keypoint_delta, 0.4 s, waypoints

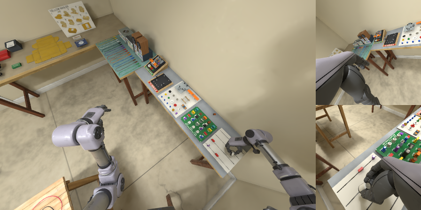R 532 821 24, 15 81 -56, -79 44 43, 18, tips 15 29 124, 22 62 125, 5 61 126, -12 43 56, -28 40 51. L -290 557 178, -7 100 6, -5 5 -100, 96, tips 15 12 123, 26 -105 124, 5 -106 125, -16 -106 122, -40 -102 103. Base. Head -6 64. Camera 930, 0 90 43, 100 0 0

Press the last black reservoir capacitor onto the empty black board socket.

R481509553478480474510474466t502514496i499493498m500493497r500500500l500500500 L500500500t500500500l500500500
